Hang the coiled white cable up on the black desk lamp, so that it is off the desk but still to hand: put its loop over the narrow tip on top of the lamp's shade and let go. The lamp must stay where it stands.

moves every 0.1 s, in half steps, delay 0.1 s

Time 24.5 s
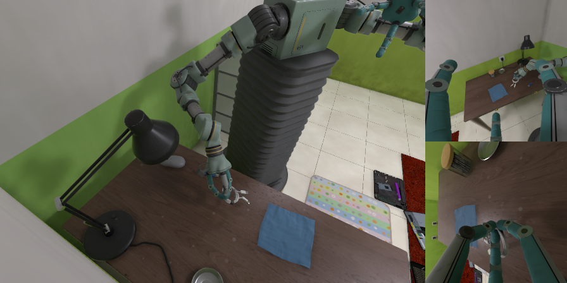C546 R519670350526574439471567568006t500491647i509505648m488506648e475617450 L625545414436529429423474559142t500582647i571459647m429459647e720566467

hold
hold
hold
hold
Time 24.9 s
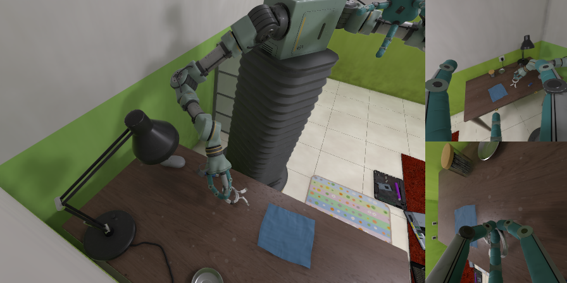C546 R519670350526574439471567568006t500491647i509505648m488506648e475617450 L625545414436529429423474559142t500582647i571459647m429459647e720566467

hold
hold
hold
hold
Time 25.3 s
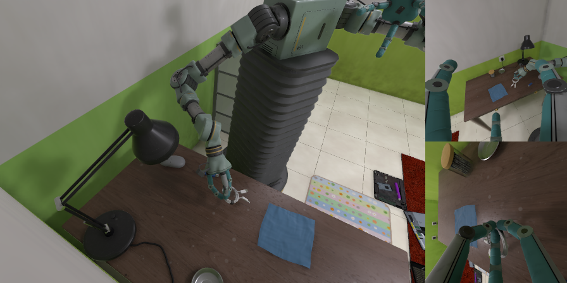C546 R519670350526574439471567568006t500491647i509505648m488506648e475617450 L625545414436529429423474559142t500582647i571459647m429459647e720566467

hold
hold
hold
hold
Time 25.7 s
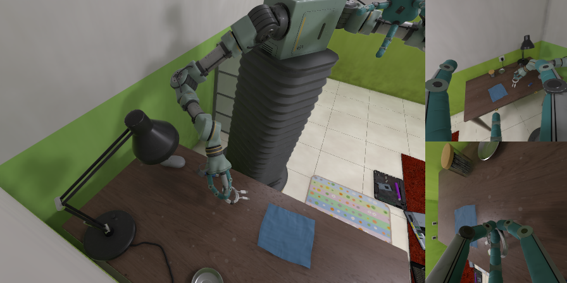C546 R519670350526574439471567568006t500491647i509505648m488506648e475617450 L625545414436529429423474559142t500582647i571459647m429459647e720566467

R503474500500500503500
R506450497
R507416493501500504500e473452467
R507396490503500506500
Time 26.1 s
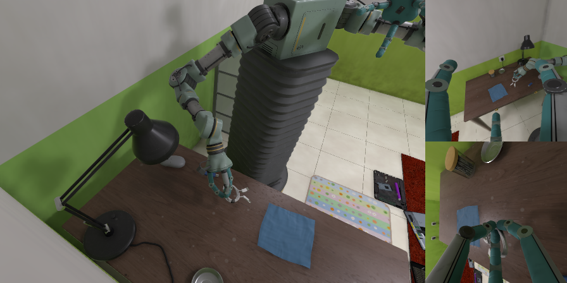C546 R519665349526575439470566568006t500492647i509505648m488506648e474616449 L625545414436529429423474559142t500582647i571459647m429459647e720566467

R506376486504500507500
R503368486504500507500
R494366486503500506500
R489366486501500504500
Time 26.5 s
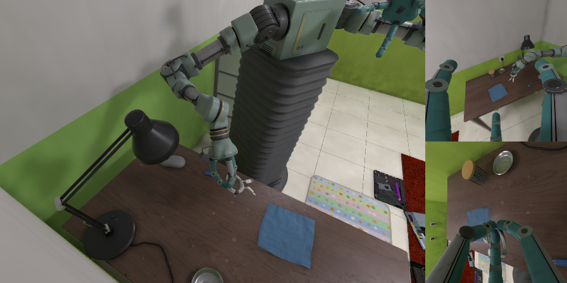C546 R520644346522577440468564570006t500492647i509505648m488506648e468603441 L625545414436529429423474559142t500582647i571459647m429459647e720566467

R482368487
R477368489501502501500
R470370490
R465370490500502497500
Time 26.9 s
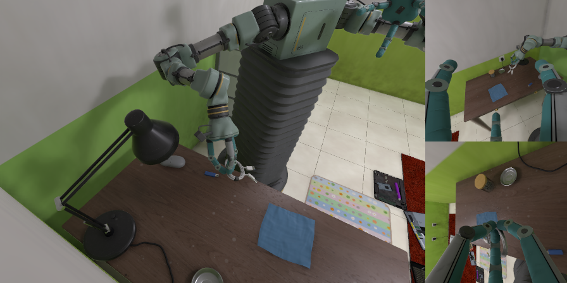C546 R516620344521578441467562571006t500492647i509505648m488506648e465591436 L625545414436529429423474559142t500582647i571459647m429459647e720566467

R456374493
R448376493497502494500
R441378494497502494500
R436382496497502492500
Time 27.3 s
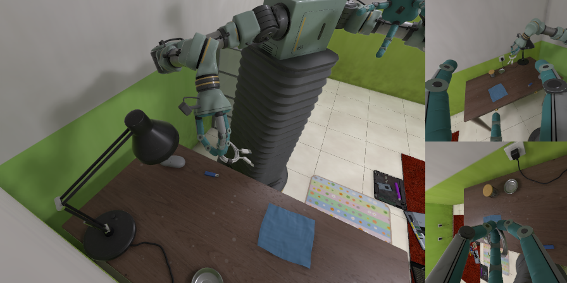C546 R508598342522577440469564571006t500492647i509505648m488506648e464584432 L625545414436529429423474559142t500582647i571459647m429459647e720566467

R428388498496502490500
R419394498493502487500
R411402501493502484500
R402410504492502483500
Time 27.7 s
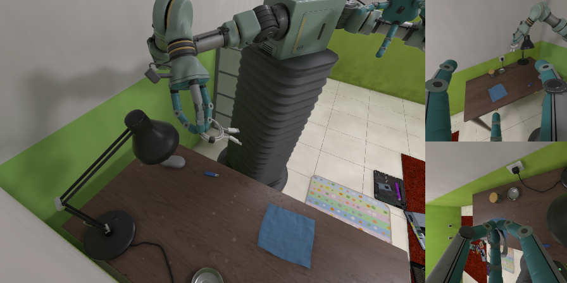C546 R495578340527573438475568569006t500492647i509505648m488506648e464579430 L625545414436529429423474559142t500582647i571459647m429459647e720566467

R394422507492502480500
R385436510490502479500
R378456514490502476500
R376474517489504475500
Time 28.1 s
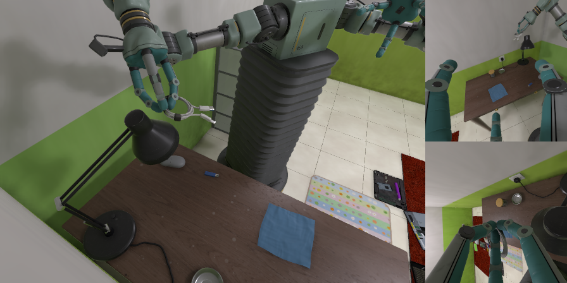C546 R475564341536566434485574566006t500492647i509505648m488506648e463575429 L625545414436529429423474559142t500582647i571459647m429459647e720566467

R380498518490504476500
R394518518490504479500
R424532517493502484500
R453534515494502489500
